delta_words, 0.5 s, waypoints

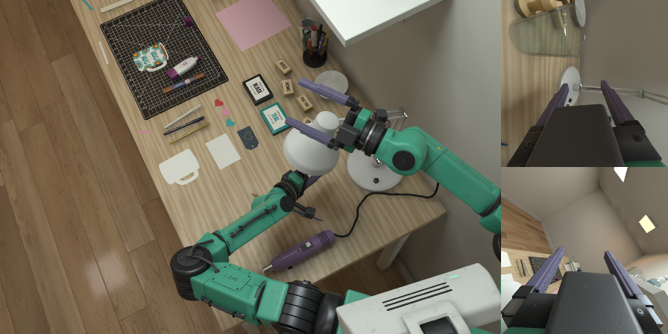R 11 872 530, -87 -8 49, 32 -83 44, 80. L 80 1302 592, 68 34 66, 21 -94 27, 64. Camera 1423, -9 91 41, 100 10 0

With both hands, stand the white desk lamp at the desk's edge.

R right 19 down 19 away 28 tipnear 34 cw 16 tipleft 30 L right 45 up 48 away 9 tipaway 21 ccw 8 tipright 4 open 11
